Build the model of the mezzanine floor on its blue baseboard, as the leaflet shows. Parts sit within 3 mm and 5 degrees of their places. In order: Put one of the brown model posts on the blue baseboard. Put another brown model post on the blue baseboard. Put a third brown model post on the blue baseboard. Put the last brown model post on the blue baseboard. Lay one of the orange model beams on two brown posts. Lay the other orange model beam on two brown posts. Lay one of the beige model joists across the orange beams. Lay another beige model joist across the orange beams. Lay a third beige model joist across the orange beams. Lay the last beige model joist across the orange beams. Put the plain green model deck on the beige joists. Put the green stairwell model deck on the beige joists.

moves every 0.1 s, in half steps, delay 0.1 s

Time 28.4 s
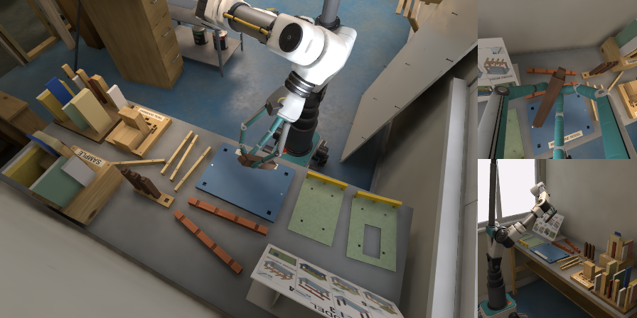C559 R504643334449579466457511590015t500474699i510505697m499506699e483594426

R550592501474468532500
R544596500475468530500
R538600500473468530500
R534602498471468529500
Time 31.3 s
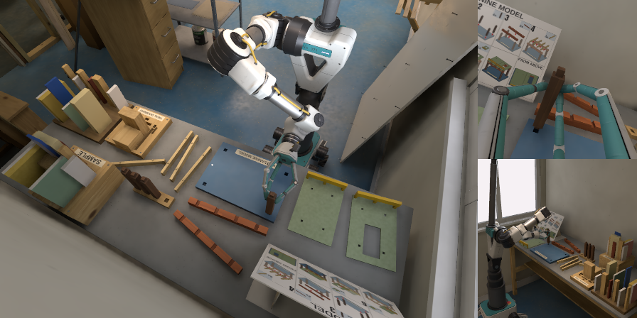C559 R517698329459518411411515544016t500474699i510504697m500505698e490617408

R503508503
R503508503
R501508503
R502508501
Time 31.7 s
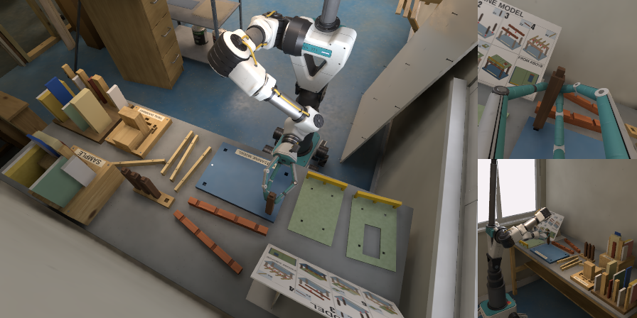C559 R517700329459518411411515544016t500474699i510504697m500505698e490618407

R502508501
R504508502
R504508502
R504510502
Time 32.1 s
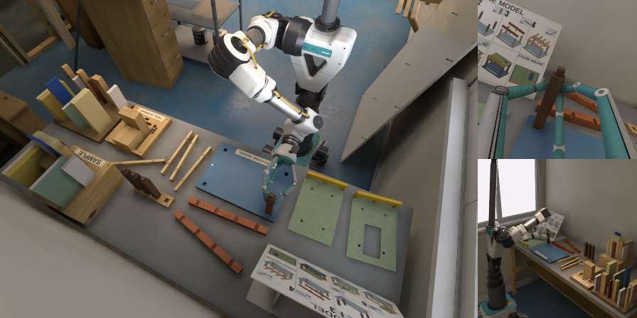C559 R517701329459518411411515544016t500474699i510504697m500505698e490619407

R502510501e506510496
R502512501e504508495
R502510501
hold
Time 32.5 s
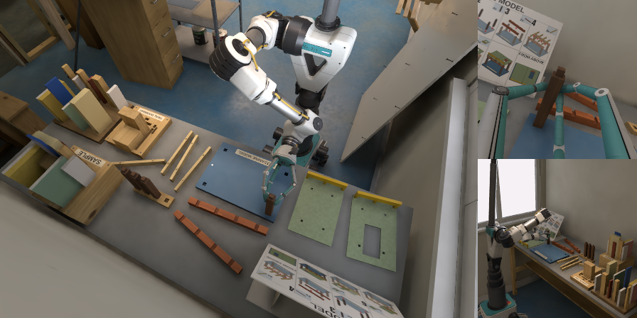C559 R517704329459518411411515544016t500474699i510504697m500505698e491621406

hold
Rm503483495
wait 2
Rt500510498i498496499m502493498
Rt500501500i499500500m500500501
Rt500499500i501500500m499500500
Rt500499500i502500500m498500500
